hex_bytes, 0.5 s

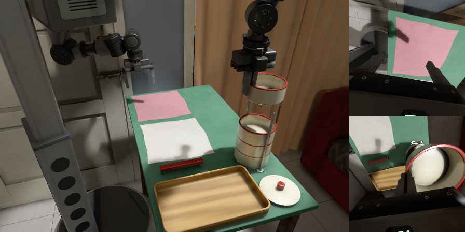R 214 340 659, 0 100 0, 97 0 25, 4. L -167 504 1068, 7 100 5, 98 -8 20, 110. Base. Camera 625, -1 54 84, 100 1 0

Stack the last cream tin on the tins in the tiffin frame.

7F07F4A43800800800FFF800800800800800800000800800800
